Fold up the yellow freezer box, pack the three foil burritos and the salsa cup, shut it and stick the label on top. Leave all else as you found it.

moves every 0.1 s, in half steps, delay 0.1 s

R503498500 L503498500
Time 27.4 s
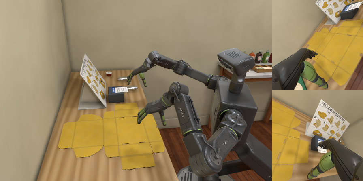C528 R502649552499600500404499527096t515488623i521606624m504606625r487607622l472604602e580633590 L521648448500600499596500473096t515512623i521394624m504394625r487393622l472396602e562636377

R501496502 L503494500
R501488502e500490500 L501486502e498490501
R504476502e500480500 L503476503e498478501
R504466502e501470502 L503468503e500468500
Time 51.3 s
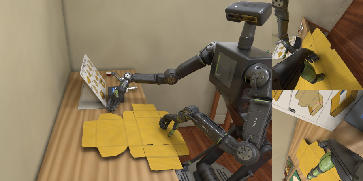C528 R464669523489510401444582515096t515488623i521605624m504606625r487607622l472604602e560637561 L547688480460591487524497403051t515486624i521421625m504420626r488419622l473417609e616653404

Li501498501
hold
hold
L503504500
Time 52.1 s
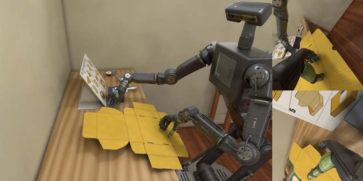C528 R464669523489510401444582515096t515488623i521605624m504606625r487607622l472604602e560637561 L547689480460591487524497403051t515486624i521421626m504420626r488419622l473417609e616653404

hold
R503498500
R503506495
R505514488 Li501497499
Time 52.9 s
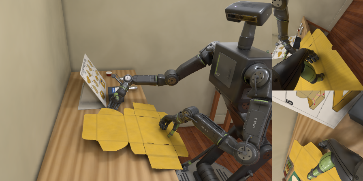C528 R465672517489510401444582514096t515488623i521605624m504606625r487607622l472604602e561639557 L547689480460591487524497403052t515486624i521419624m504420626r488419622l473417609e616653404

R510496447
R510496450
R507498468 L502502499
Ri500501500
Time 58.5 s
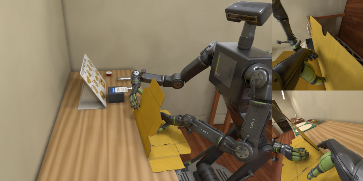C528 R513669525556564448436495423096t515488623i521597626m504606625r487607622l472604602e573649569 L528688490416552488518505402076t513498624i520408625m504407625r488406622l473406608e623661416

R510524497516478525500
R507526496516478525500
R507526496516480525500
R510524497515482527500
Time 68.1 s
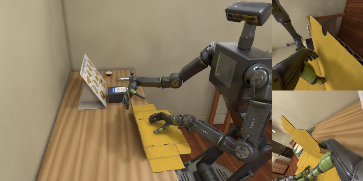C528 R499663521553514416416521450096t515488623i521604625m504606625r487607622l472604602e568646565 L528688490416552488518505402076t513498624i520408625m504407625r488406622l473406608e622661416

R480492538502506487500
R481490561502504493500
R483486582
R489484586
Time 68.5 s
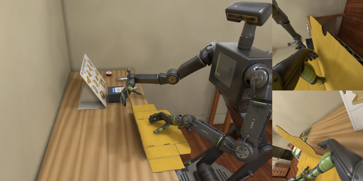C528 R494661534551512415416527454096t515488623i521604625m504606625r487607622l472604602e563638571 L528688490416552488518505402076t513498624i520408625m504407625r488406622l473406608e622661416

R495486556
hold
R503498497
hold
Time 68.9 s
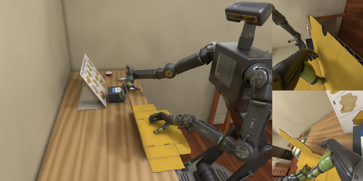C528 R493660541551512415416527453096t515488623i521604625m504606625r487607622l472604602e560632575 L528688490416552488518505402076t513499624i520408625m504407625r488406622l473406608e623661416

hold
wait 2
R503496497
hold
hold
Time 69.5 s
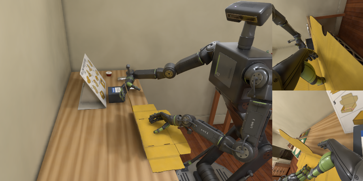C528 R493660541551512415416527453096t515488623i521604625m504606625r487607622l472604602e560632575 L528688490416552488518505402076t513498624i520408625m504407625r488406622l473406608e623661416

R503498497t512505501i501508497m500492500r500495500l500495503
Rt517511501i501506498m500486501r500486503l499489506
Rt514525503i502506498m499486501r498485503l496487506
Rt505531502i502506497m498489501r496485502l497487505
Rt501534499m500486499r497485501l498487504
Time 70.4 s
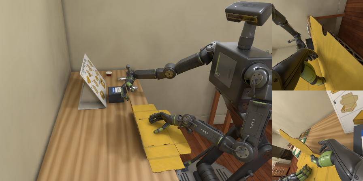C528 R493660541551512415416527453031t531549618i524614621m504575624r485574624l467576612e560633575 L528688490416552488518505402076t513498624i520408625m504407625r488406622l473406608e623661416

Rt500525479i500506497m500487495r502487496l504488499
Rt500519481i500506497m500488495r502487495l505489499
Rt500511487i500505497m500488494r502487495l505489498
R504498499501498502500i501505496m500489493r502488494l505489497 L502498496t502492500i501508500m500508500r500510500l500508502
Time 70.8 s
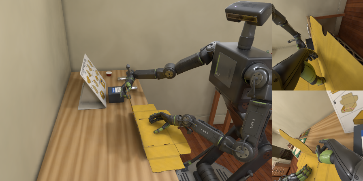C528 R493660541551512415416527453000t531577597i524620617m504560619r487559620l471562611e560633575 L528688490416552488518505402076t513498624i520408625m504407625r488406622l473406608e623661416

R514500504506492510500i501505496m500489493r501488493l504489496 L500482494500498494500t502481500i501513500m500511500l500508502
R522504507512484521500t503500499i501505496m501490492r501489493l504489496 L498466491501498489500t503470498i500519500m500513499r500508500l499506501
R526508509514478525500m501491491r501490492l503489495 L497464487504498483500t503465493i500520498m500512498l499500499
R527508511515476527500t504500499m501491491r502490492l506490495 L497472481506496476500t500509500i500497500m500499500l499498499
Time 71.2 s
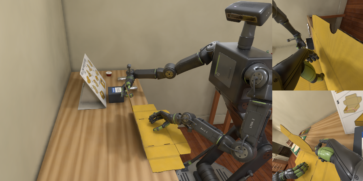C528 R496662543556523420417521448000t534581591i525624615m505544608r489542611l475546607e560632576 L528684489419557487519505402039t516475623i521424625m504419625r488416622l474418611e618659413

R527506511515478527500t505499499i500505496m500492491r502491491l507491494 L498482479505496469500m500496501l499496499
R522504507510484521500i500505496m500493490r501491491l507491494 L497490481505498475500
Rt504500499i500505496m500493490r501492490l508495495
R504498499501498502500t503500499i500505496m500494490r501493490l507500497 L503498497500498497500l499497499
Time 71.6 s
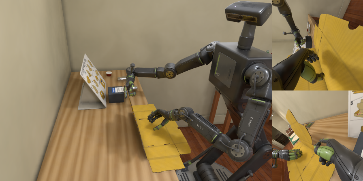C528 R501664545561538431422513438000t538581589i525625614m505535597r491531601l477533600e561633577 L527682485430571488522505403054t515487624i521418625m504418625r488416622l473417611e612655409

Rt495500501i501505496m500495490r501494490l505500497 Ll500499499
Rt492500502i501505496m500497491r501496492l505499497 Ll499497499
Rt492500502i501505496m500499493r500498494l505499497
R506498498501498502500i500505496m500500495r500500495l505500497 L500498494500500497500
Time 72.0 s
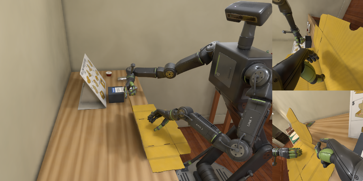C528 R501664545562539432423513438000t534581590i525628612m505528583r492523588l481532597e561633577 L528682485432572487523505403057t515490624i521418625m504417625r488416622l474418611e612655409

R510498499502496506500t498500500i500505496m500501495r500500496l504500497 L499498490502500493500
R517502504507490515500i500505496m500501496r500500496l504500497 L497496484504498483500
R523506509511484522500i501505496m500502496r500501496l505500497 L495492478506496474500
R529508509514480525500i501505495m500502496r500501496l505500497 L493490477507496468500
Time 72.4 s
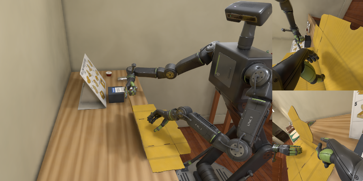C528 R503665546562546437426509434000t531581591i526634608m506530577r492523582l482531594e563636578 L527682483439578488524505403057t515490624i521418625m504417625r488416622l473418611e608651406

R529508509515478527500i501505495m500502496r499501496l505500497 L494492474506496466500
R525508508515478527500m500502496r499501496l504500497 L494492474506496466500
R519506507514478525500i500505495m500502497r499501496l504500496 L494492474507494465500
R511504507514478525500i500504495m500502497r500501496 L495492475507494465500
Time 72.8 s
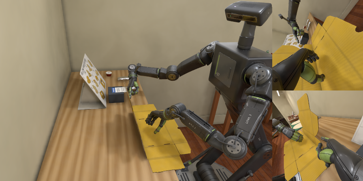C528 R508668549560563451435504424000t531581591i526637605m506532573r492525578l483530591e567639580 L527681478458590490528503404057t515490624i521418625m504417625r488416622l473418611e602646404

R501504507514478525500i500504495m500503497r500501496l505500496 L493492477507496468500
R494502505514478525500i501504495m500503497r500501496l505500496 L497494484503498479500
R488502505515480527500m500503497r500501496l505500496 L500496494
R487502503515480527500m500503497r499502496l505500496
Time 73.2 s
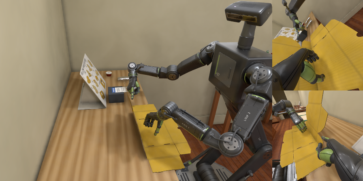C528 R507670552552580470450500414000t531581591i526640602m505536568r492527572l484529587e566637581 L526680474480598493531500405057t515490624i521418625m504417625r488416622l473418611e596642404

R488502505514478525500i500504495m500503497r499502496l504500496
R488502505514478525500i500504495m500503497r499502496l504500496
R488502505515480527500i500504495r500502496l504500496
R488504505515480527500i500504495r500502496l504500496
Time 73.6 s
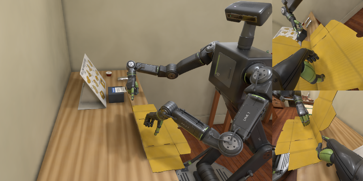C528 R503672553538592487464501407000t531581591i527642599m505540564r491530567l484529584e565636581 L526680474480598493531500405057t515490624i521418625m504417625r488416622l473418611e596642404

R488504505515478527500i501504495r499502497l504500496
R487502503515478527500i501504495r499502497l503500496
R484504503515480527500r499502497l503500496
R481504503514480525500i500501499r500503497l503500496
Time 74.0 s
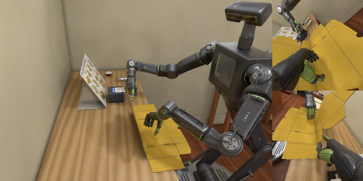C528 R499674555519598502480506402000t531581591i527646594m505540564r491533563l484528580e565636581 L526680474480598493531500405057t515490624i521418625m504417625r488416622l473418611e596642404

R480504501514478525500l502500496
R477504501515478527500r499503498l502500496
R477504501515478527500r499502498l502500496
R477504501515478527500l501500496
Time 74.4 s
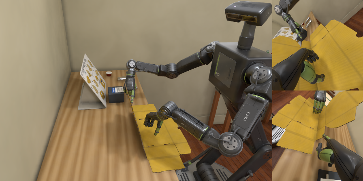C528 R493675556498599515494515401000t531581591i527646594m505540564r490537559l484528576e565635581 L526680474480598493531500405057t515490624i521418625m504417625r488416622l473418611e596642404

R477504501514480525500
R479506502514480525500l501501497
R477506501515478527500l500501497
R479506502515478527500l500501497
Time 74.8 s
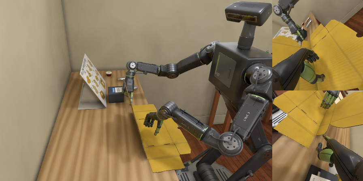C528 R487677557476594523506525403000t531581591i527646594m505540564r490537558l484528572e566636582 L526680474480598493531500405057t515490624i521418625m504417625r488416622l473418611e596642404

R479506502514478525500l500501497
R486502502509486516500l501501496
Rl501501496
R501498502500500503500
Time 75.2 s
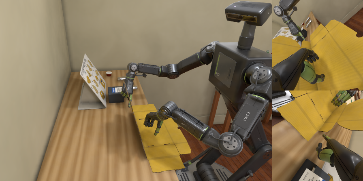C528 R482678558459587526514534407000t531581591i527646594m505540564r490537558l483529568e566637583 L526680474480598493531500405057t515490624i521418625m504417625r488416622l473418611e596642404

R503498500l500501497
Rl500501497
R502498496l500501497
R504514468l500502497 L502508499
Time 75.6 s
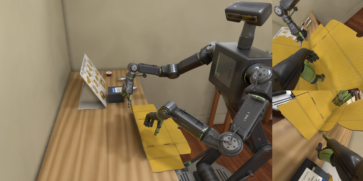C528 R482678558458587526513534407000t531581591i527646594m505540564r490537558l482530564e567637583 L526680474480598493531500405057t515490624i521418625m504417625r488416622l473418611e596642404

R507532434 L500522497
R508526441l500502497 L502528499
R505508475l500502497 L500528500
Ri500501499 L501528502
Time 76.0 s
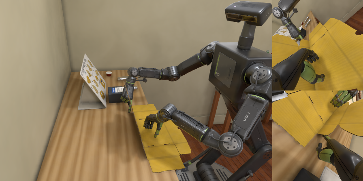C528 R482683548458587526513534407000t531581591i527646594m505540564r490537558l481532562e567640578 L526684474480598493531500405057t515490624i521418625m504417625r488416622l473418611e597643405

Rl500502497 L504526502
Ri500500499 L504520499
Ri500499500l500502498 Li501497501
Rl500502498 Lt501499501i501496501
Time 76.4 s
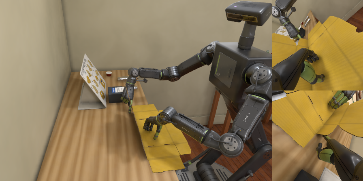C528 R483683548458587526513534407000t531581591i527645595m505540564r490537558l480534558e567640578 L526687474479598494531501405057t514490624i520420625m504417625r488416622l473418611e598644405

Ri500502497l500502498 Li502496501
Rl500502498 Lt501498501i502495501
Rl500502498
R500500500 Li501494500
R498500501
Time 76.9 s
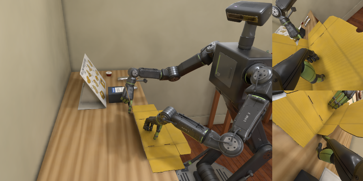C528 R483683548458587526513534407000t531581591i527644596m505540564r490537558l479537555e566640577 L525687474479598494531501405056t515490625i521420625m504417625r488416622l473418611e598644405

Li502493500
L503520497500500497500t500499500
hold
Li501493501
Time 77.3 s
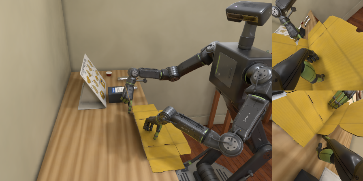C528 R482683548458587526513534407000t531581591i527644596m505540564r490537558l479538555e566639577 L525687474480598494532501405056t515489625i521419625m504417625r488416622l473417611e597644406

R511496504499502498500 Li501492501
R539492512498510494500
R563490515498518491500 Lt499499499i501491500
R573490509497524490500i501504495
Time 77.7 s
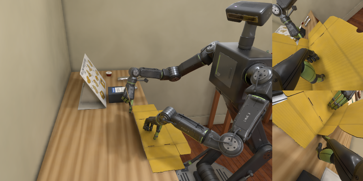C528 R488682550462588527509533406000t531581591i526644596m505540564r490537558l479538555e572642582 L525687474480598495532501405056t516489625i521419626m504417625r488416622l473417611e598644405

R571492500494526490500
R568490490497528490500i502504495 Li501491500
R564488480498530488500i502503495 Li501491500
R559484471501532489500i502503495 Lt500499501i501490500
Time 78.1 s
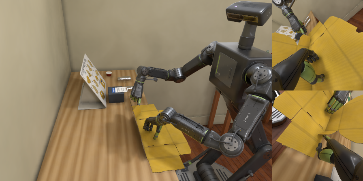C528 R504681549475591532492531405000t531581591i527647593m505540564r490537558l479538555e581648586 L525687474480598495531502405056t515489624i521418625m504417625r488416622l473417611e598644405

R554482462501534489500i502502497
R548482454501536489500i501497503 L504520499
R538482449502536490500i500494507
R529482444502534490500i499492509e491516450 Li501495500
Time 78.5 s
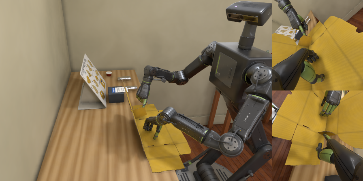C528 R516677541491592537469533411000t531581591i528646594m505540564r490537558l479538555e583651581 L525687474480598494532501405058t514489624i521415625m504417625r488416622l473417611e598644406

R519484442502534490500i498493508
R510486441502536490500i498496505 Lt501500501i501496500
R502490443501536492500i498499502
R493496446501534492500i499504496 Li501497500
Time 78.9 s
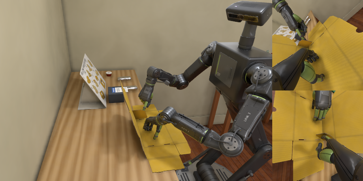C528 R521674529508592539449537423000t531581591i526637604m505540564r490537558l479538555e579653569 L525687474480598494532501405058t514489625i521415625m504417625r488416622l473417611e597644406

R490498451502530493500i501510489 Lt501501500
R486502459500524494500e477488470 Li501498500
R485504470500516497500i503508489e477486488
R486504483499510498500i503504494e485490492
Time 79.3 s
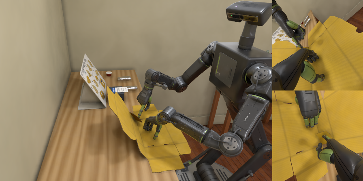C528 R519674519520591537436540434000t531581591i526645596m505540564r490537558l479538555e575652561 L525687474480598494532501405058t515489625i521415625m504417625r488416622l473417611e597644406

R489504491i503502496 Li501499500
R495502497500502500500i501497503
R499500498i499493508 Li501499500
Ri497493508 Lt502500500i501500500
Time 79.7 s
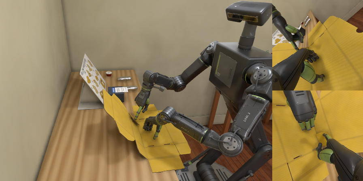C528 R517675517522591535433541437000t531581591i529646593m505540564r490537558l479538555e573650560 L525687474480598494532501405058t514490624i521415625m504417625r488416622l473417611e597644406

R500500500i496497505
Ri495496505
R502498506500496500500i495497504 Li501501501
R507494515500492503500i498501499
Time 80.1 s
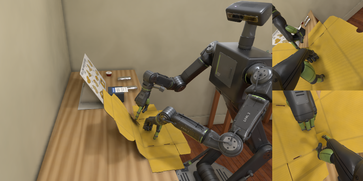C528 R517675516522591535434541437000t531581591i525641600m505540564r490537558l479538555e573650560 L525687474480598494532501405058t515490624i521415625m504417625r488416622l473417611e597644406

R512492527500486503500i502505494
R514492538500478506500i506509489 Lt502499501i500502501
R512492548500470506500i509508489 Li500502500
R504494554500466506500i509507490
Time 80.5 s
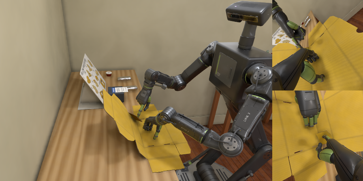C528 R519673523514592538442538428000t531581591i527645594m505540564r490537558l479538555e576651569 L525687474480598495531502405058t515490624i521416626m504417625r488416622l473417611e598644406

R497496555498468507500i502500500
R492500549498470507500i496496506 Li501502500l499497499
R488502539498474504500i494495507
R486504530498480504500i496497504 Lt503498500i501502500
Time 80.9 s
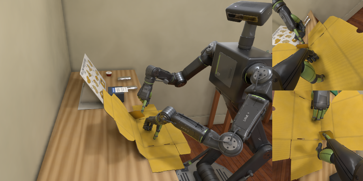C528 R518673534501592538457535417000t531581591i531647592m505540564r490537558l479538555e578650578 L525687474480598494531501405058t514490625i521416625m504417625r488416622l473417611e597644406

R488504523498486504500i499498502
R490502516500488503500
R492502515500490503500 Lt503497500i501503500
R490504513500490503500 L505520493499500498500
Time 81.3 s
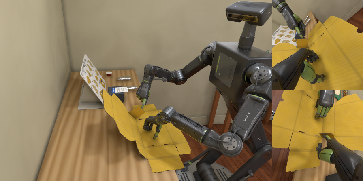C528 R514674540493593537468533411000t531581591i527643597m505540564r490537558l479538555e579648583 L525687474480598494531501405059t515490624i521416625m504417625r488416622l473417611e597644406

R489504515501490504500 Li500503501
R489504518501488504500 Li500504501
R486504517498488504500
R480508517494486505500 Lt503496500
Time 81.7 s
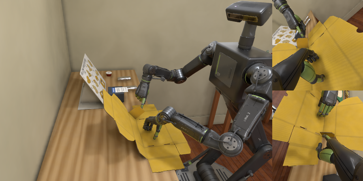C528 R511675543487592536475532409000t531581591i527643597m505540564r490537558l479538555e580647586 L525687474479598495531501405058t515490624i521416626m504417625r488416622l473417611e598644406

R473512512489484509500
R468516506483482511500 Li500504500
R463520500478482514500
R462520495475482516500 L506520495
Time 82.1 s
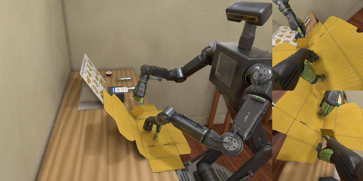C528 R505679545477594524485521403000t531581591i527643597m505540564r490537558l479538555e581647587 L525687474479598495531502405058t515490624i521416626m504417625r488416622l473417611e598644406

R461522491473482518500 Li500505500
R461522491473482518500 Lt503495501
R461524491475482516500
R460522490473480518500
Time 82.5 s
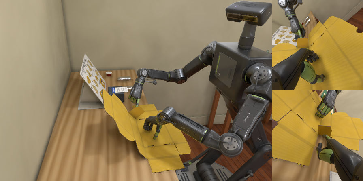C528 R495684543464593500497499400000t531581591i527643597m505540564r490537558l479538555e580648585 L525687474479598495531501405058t514490624i521416626m504417625r488416622l473417611e598644406

R467518492476484515500
R482510494488492508500 Lt504494500
hold
hold
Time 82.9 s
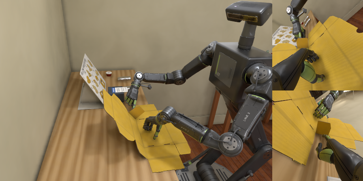C528 R489687541457589484507486401000t531581591i527643597m505540564r490537558l479538555e578648582 L525687474479598494531501405058t515490625i521417626m504417625r488416622l473417611e597644406

Li501506500
Li501506499
R496504495 Lt504494499
R482516481
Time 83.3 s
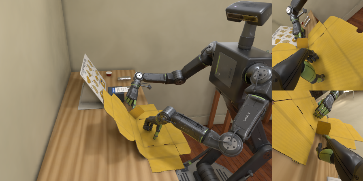C528 R489688540457589485507486401000t531581591i527643597m505540564r490537558l479538555e577648581 L525687474479598494531501405057t515490624i521418625m504417625r488416622l473417611e597644406

R473524468
R480518462 Lt504493500
R493508461 Li500504501
R508498467
